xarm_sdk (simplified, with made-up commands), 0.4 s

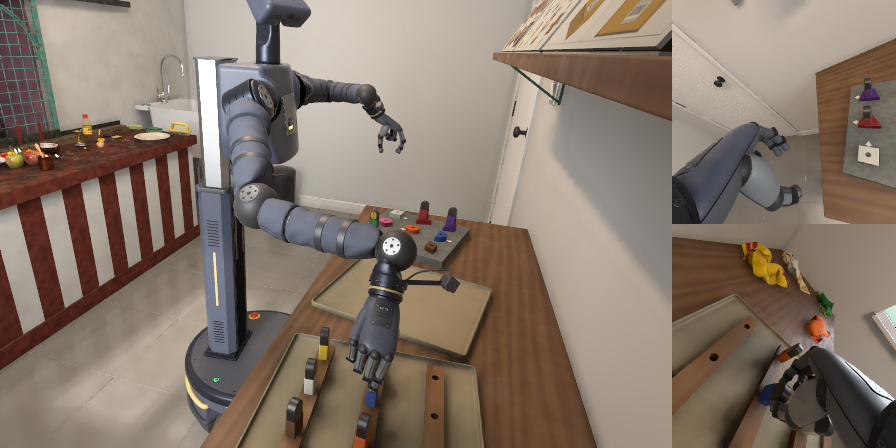R 461 -704 75, -12 1 -99, -4 -100 0, 13, tips 15 25 124, 16 63 125, 7 43 72, -10 40 63, -21 39 57. L 418 330 242, 0 0 -100, -92 -38 0, 51, tips 15 -13 124, 24 -79 125, 6 -80 125, -10 -40 66, -21 -39 60. Base. Camera 465 -1286 597, -13 91 -39, 98 17 5
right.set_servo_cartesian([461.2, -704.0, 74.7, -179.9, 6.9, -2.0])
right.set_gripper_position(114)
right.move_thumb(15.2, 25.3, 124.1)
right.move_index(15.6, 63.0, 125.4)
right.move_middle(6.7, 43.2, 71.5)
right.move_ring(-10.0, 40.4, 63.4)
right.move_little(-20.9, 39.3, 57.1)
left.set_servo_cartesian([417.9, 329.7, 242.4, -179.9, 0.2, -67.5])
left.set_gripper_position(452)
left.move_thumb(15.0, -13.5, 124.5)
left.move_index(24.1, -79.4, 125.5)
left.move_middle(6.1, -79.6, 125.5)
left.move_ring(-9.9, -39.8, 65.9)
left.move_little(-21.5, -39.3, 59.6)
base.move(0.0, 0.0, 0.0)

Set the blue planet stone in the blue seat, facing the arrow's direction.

right.set_servo_cartesian([462.1, -701.3, 109.7, -180.3, 7.0, -1.1])
right.set_gripper_position(0)
right.move_thumb(16.2, 41.2, 120.4)
right.move_index(17.6, 47.4, 120.7)
right.move_middle(6.7, 43.3, 67.6)
right.move_ring(-10.0, 40.4, 58.8)
right.move_little(-20.7, 39.4, 54.1)
left.set_gripper_position(457)
left.move_thumb(15.0, -13.6, 124.5)
left.move_index(24.1, -79.6, 125.5)
left.move_ring(-9.9, -39.9, 65.4)
left.move_little(-21.3, -39.3, 59.6)
